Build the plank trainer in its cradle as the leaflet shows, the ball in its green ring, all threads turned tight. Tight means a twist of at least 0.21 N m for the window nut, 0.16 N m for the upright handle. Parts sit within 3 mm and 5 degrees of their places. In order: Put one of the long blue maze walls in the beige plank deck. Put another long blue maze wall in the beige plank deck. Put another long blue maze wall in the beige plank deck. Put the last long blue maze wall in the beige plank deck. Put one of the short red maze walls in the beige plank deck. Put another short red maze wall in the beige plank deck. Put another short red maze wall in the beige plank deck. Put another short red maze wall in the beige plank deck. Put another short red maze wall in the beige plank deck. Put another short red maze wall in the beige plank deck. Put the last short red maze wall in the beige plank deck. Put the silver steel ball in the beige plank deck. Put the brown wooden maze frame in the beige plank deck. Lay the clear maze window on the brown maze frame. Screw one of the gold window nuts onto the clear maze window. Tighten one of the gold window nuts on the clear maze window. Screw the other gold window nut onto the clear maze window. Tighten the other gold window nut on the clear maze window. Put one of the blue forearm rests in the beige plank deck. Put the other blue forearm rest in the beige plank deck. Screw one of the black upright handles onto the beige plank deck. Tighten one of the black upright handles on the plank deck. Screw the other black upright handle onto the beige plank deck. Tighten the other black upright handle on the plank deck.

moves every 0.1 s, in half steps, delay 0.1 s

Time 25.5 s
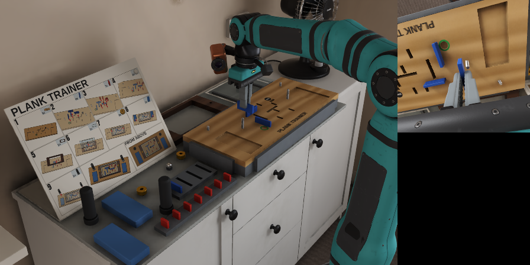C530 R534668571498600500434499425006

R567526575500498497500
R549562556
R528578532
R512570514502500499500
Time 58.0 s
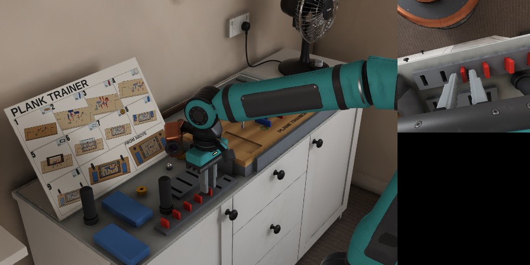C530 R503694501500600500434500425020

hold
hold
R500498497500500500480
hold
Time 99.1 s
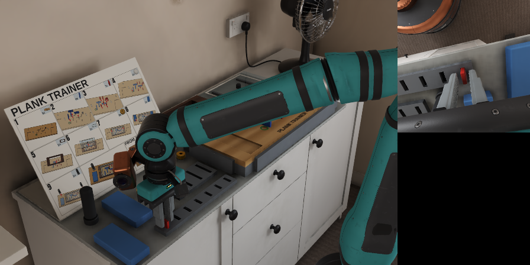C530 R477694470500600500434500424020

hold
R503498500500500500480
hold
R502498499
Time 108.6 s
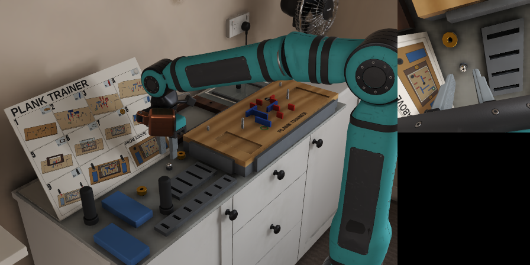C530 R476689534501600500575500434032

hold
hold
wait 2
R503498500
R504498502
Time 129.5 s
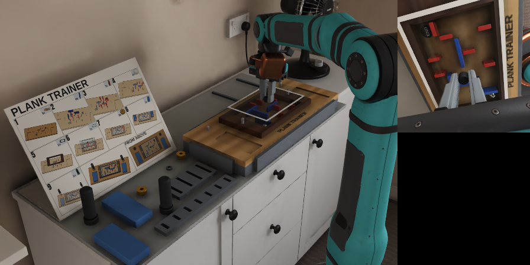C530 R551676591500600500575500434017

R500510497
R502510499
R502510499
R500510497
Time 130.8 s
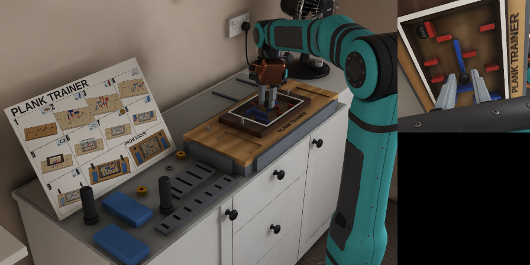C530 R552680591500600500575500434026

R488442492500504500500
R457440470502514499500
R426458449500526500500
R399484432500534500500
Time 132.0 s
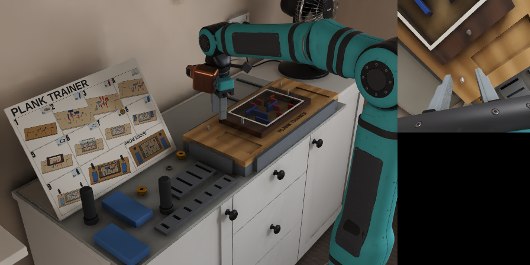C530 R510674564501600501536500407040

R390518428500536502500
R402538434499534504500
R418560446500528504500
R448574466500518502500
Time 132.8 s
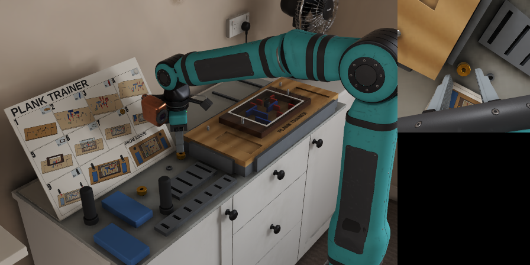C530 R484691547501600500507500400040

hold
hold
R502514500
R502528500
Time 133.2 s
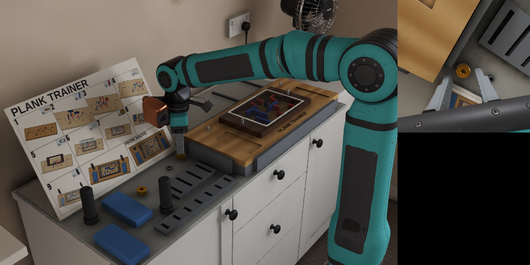C530 R484691547500600500507500400040

R502538500
R502534498
R502522498
hold
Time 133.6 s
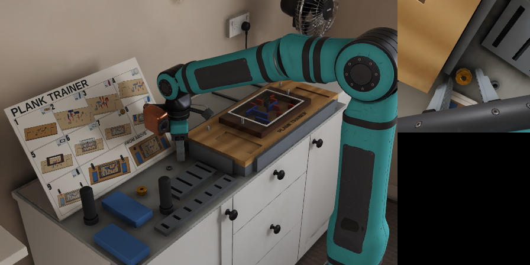C530 R484698547500600500507500400040

hold
R502498500500500500460
hold
hold
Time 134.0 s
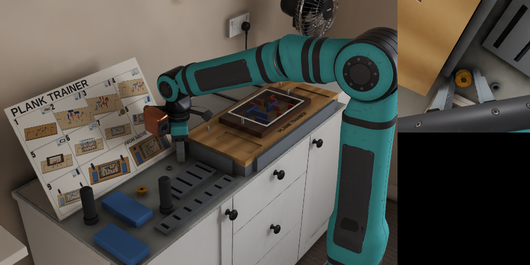C530 R484698548500600500507500400027

hold
R502492498
R502468498
R504438500
R514406505502496500500
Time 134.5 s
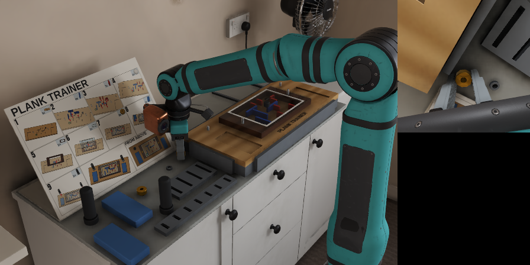C530 R484695547500600500507500400027

R530390510500492500500
R557398521500482500500
R584420533500474500500
R606448543500466500500
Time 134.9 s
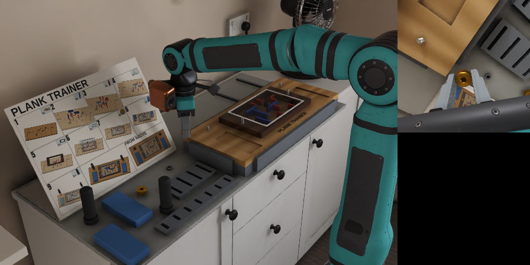C530 R490678550500600500514500401027

R615468548500464500500
R620478548501462498500
R620484549501462498500
R623484549502462496500
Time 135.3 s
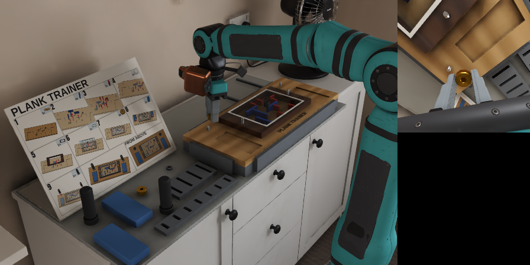C530 R510672559499600499536500407027

R618488546501464498500
R589510534502472497500
R555530522501484498500
R523532509502492497500
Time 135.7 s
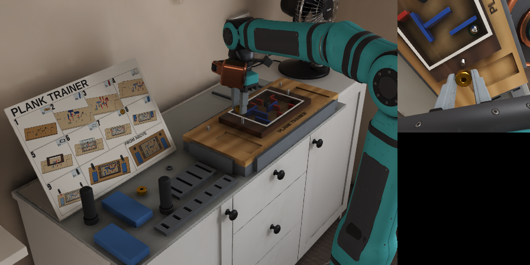C530 R530672567499600500555500416027

hold
hold
R501498498
hold
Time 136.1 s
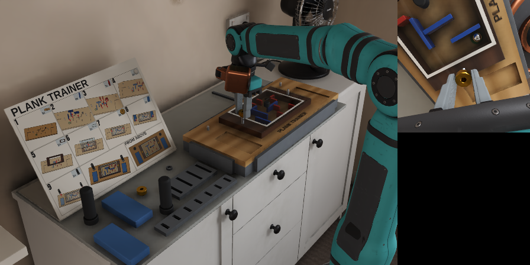C530 R531675567500600500556500417027

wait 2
R501500498
R501504498
R501510498
R501512498
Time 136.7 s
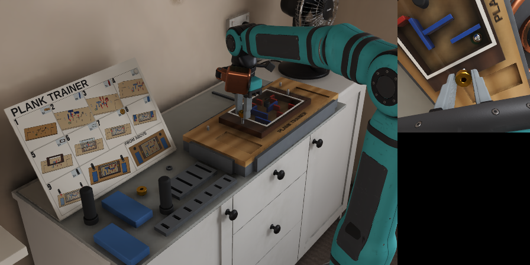C530 R531675567500600500556500417027

R501512498
R501510498
R501510498
hold
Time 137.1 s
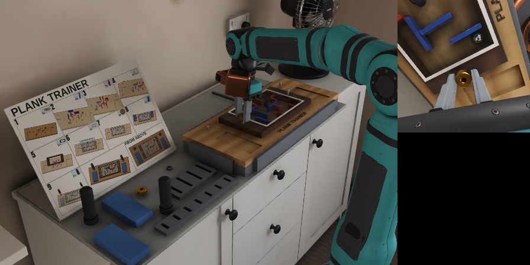C530 R531678567500600500556500417027

hold
R501502498500546500500
R501502498500592500500
R501502498500626500500
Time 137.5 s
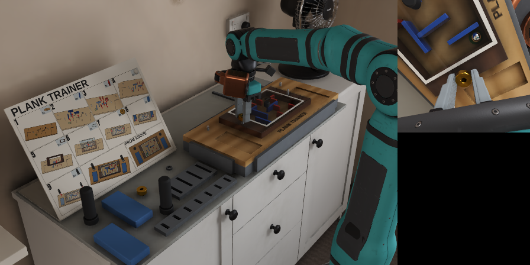C530 R531678567500600500543500410027

R500502500500632500500
R502502500500634502500
R502502500502634502500
R502502499503632501500
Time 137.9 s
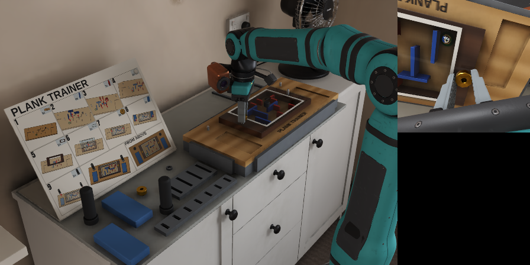C530 R531678567500600499464499407027

R502502499502632499500
R502502499502632499500
R501502498501634498500
R503502499501634498500
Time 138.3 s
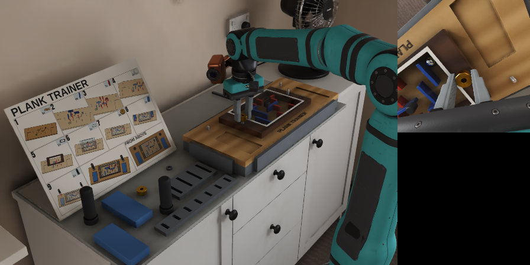C530 R531678567500600500407500463026

R502502499501634498500
R502502500500632498500
R502502500500632500500
R502502499502632499500
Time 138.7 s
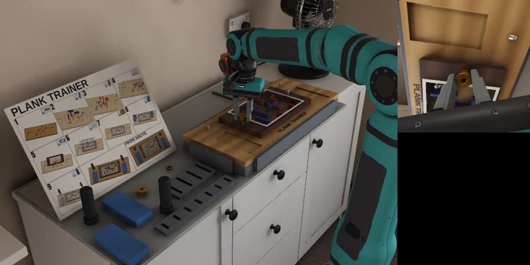C530 R531678567499600500410500544026

R502502499502634499500
R501502499500634497500
R501502498498634499500
R503500499500632500500
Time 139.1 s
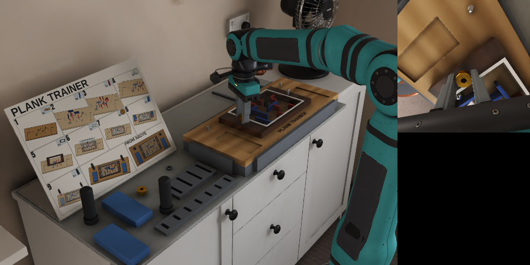C530 R531678567500600500482500598026

R502502498500632500500
R502502498500632500500
R501502498500626500510
R502502499500588500509
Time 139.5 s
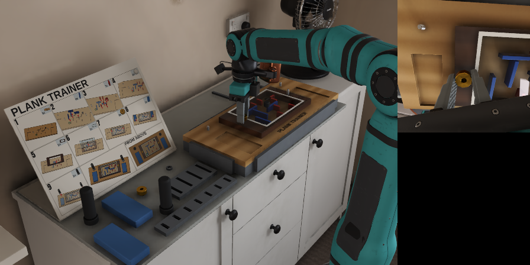C530 R531679567500600501559500581035

R502500499
hold
R500496497498494499500
R500496497498454499500
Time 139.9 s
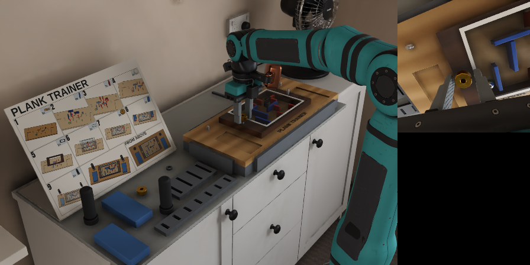C530 R531679567500600500573500569035

R501498499500410500500
R501498499500380500500
R502498499500372500500
R499498498500370500500
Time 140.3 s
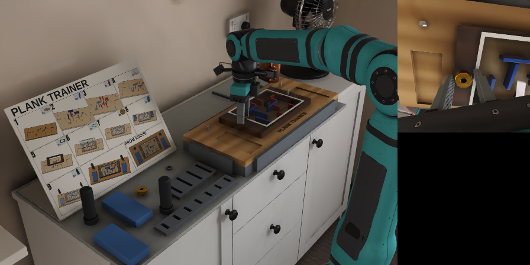C530 R531679567500600500528500596035

R500498498500368500500
R500498498500368502500
R502496499499370502500
R503496499500370500500
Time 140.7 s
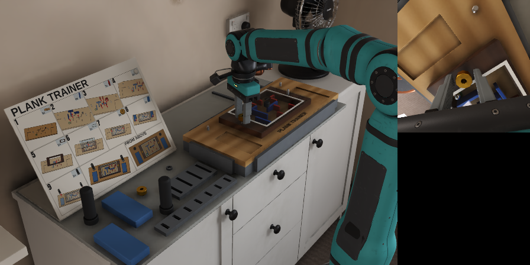C530 R531679567500600500448500585035

R501498498502370501500
R500498497501368501500
R501498497501370502500
R500496500500370500500
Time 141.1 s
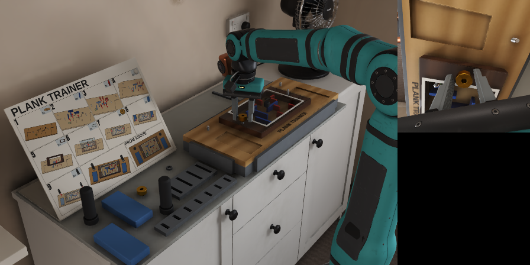C530 R531679567500600500400500510035

R500498500500370500500
R500498500500368500500
R501498498499368502500
R501496498499370502500
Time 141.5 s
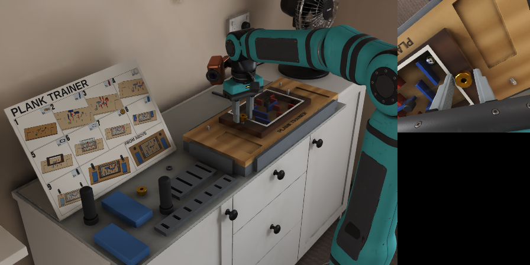C530 R531679567500600501419501442035

R501498499500370500500
R502498499500370500500
R501498497499370498500
R502496498498370498500
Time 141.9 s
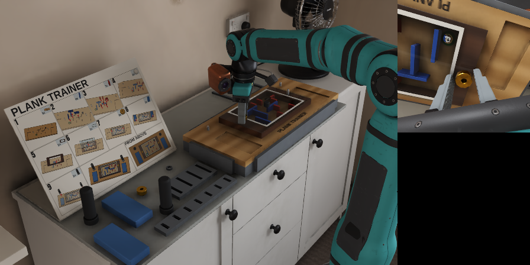C530 R531679567500600501498501400035

R500496498498376500500
R500498500500414500500
R500498500500458500500
hold
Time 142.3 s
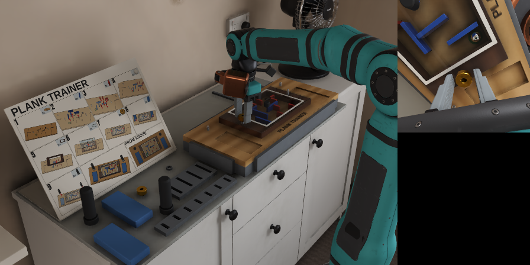C530 R531678567500600500552500415035

R501498498
hold
R501498498500502500465
R501498498
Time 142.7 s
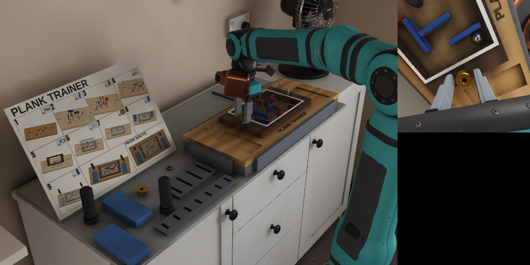C530 R531678567500600500553500415034

hold
hold
R501498498500506500500
R501498498500546500500
R501498498500590500500
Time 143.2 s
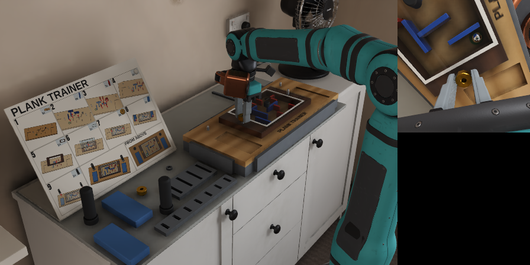C530 R531678567500600500546500411027

R501498498500620500500
R501498498500628500500
R500498498502630500500
R502498498502632500500
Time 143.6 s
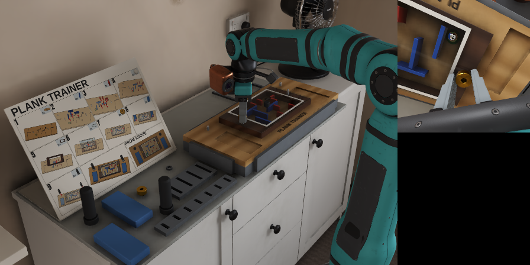C530 R531678567500600500481500402027

R502498499503632501500
R502498499501630502500
R501498499500630500500
R501498498500630500500
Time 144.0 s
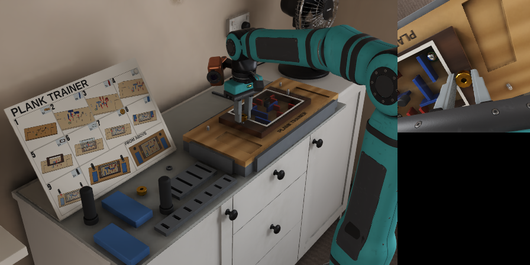C530 R531678567500600500415500447027

R501498498501632498500
R502498498502632498500
R502498500502632498500
R502498500502630500500
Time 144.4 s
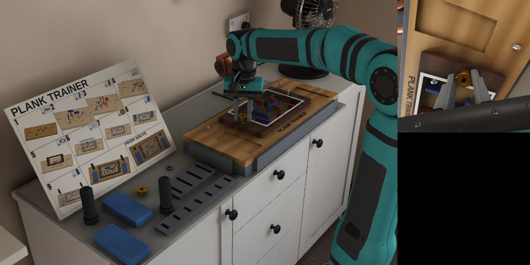C530 R531678567500600500404500527027

R502498499500630500500
R502498499500630500500
R501498499499632499500
R501498498501632498500
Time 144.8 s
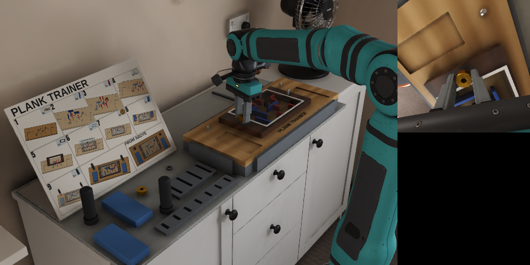C530 R531679567499600500454500589027

R503498499501632498500
R502498498500630500500
R502498498498630500500
R502498499498622501510
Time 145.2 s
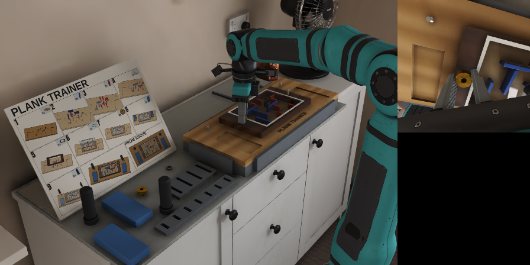C530 R531679567499600501534500594027

R502498499499586498508
hold
hold
R500498497499494501500
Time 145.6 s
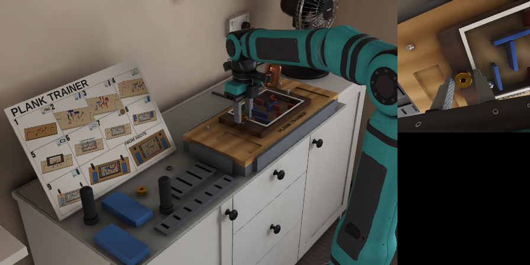C530 R531679567500600500574499567035

R500498497499454501500
R501498499500410500500
R501498499500378500500
R502498499500370500500
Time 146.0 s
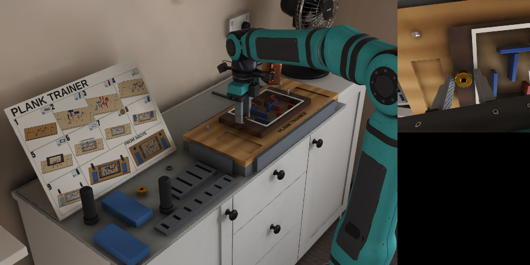C530 R531679567500600500538500593035

R501498497500370500500
R500498498502370500500
R500498498502370500500
R500498498500368500500
